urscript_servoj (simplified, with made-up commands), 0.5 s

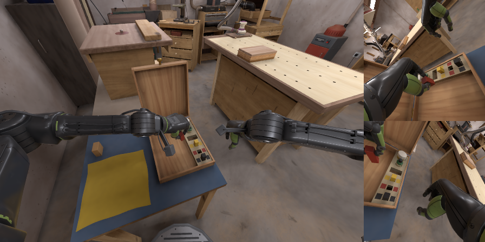R joints 82 61 -89 133 48 -78 76, 424 -200 133, -1 -1 -100, 100 0 -1, 20, tips 15 22 124, 15 72 126, 6 43 74, -10 40 66, -22 40 59. L joints 84 36 -96 118 43 -47 41, 462 -7 135, 26 -8 -96, -54 81 -21, 5, tips 15 -32 124, 16 -60 125, 7 -44 63, -10 -42 56, -22 -42 51. Torso joints 432. Base. Camera 104 -2 579, 70 -1 -71, -2 -100 0
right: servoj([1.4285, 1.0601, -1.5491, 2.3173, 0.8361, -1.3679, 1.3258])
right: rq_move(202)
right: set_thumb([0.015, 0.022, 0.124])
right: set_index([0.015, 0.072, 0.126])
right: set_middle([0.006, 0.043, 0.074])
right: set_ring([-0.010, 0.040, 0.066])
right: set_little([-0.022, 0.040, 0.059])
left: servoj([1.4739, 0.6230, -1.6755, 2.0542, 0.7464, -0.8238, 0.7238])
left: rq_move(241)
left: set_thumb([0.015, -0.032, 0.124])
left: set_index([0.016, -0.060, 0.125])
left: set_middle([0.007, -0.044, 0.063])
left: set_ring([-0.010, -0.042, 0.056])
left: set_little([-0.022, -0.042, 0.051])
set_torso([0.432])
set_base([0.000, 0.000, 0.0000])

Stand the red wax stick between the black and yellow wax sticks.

right: servoj([1.4266, 1.0598, -1.5503, 2.3178, 0.8325, -1.3670, 1.3275])
right: rq_move(203)
right: set_thumb([0.015, 0.023, 0.124])
right: set_index([0.015, 0.071, 0.126])
right: set_middle([0.006, 0.043, 0.075])
left: servoj([1.4194, 0.4300, -1.7291, 1.9398, 0.7243, -0.6908, 0.5554])
left: rq_move(255)
left: set_thumb([0.016, -0.043, 0.120])
left: set_index([0.017, -0.049, 0.122])
left: set_middle([0.007, -0.044, 0.062])
left: set_ring([-0.011, -0.041, 0.057])
left: set_little([-0.021, -0.042, 0.051])
set_torso([0.434])
set_base([0.000, 0.000, -0.0001])
